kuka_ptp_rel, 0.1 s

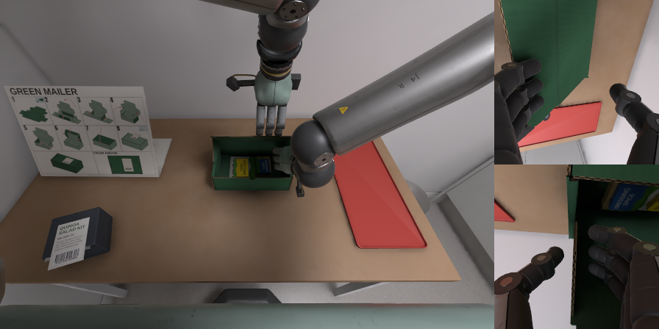R joints 118 20 -130 133 -67 -44 102, 537 -132 930, 73 -1 -68, -10 99 -12, 28, tips 0 -24 145, 23 22 146, 0 22 146, -23 22 147. L joints 131 -1 -114 90 -66 25 0, 554 -56 1065, 26 0 -96, 96 -2 26, 74, tips 0 47 145, 23 -45 147, 0 -45 147, -23 -45 147. Torso joints 687. Base. Head 0 52. Camera 130 -1 1406, 61 0 -79, 0 -100 0

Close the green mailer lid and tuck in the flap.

R: PTP_REL {A1 0.35, A2 -0.27, A3 0.19, A4 0.61, A5 -0.67, A6 0.24, A7 1.05}
R: GRIP(28.5)
L: GRIP(74.9)
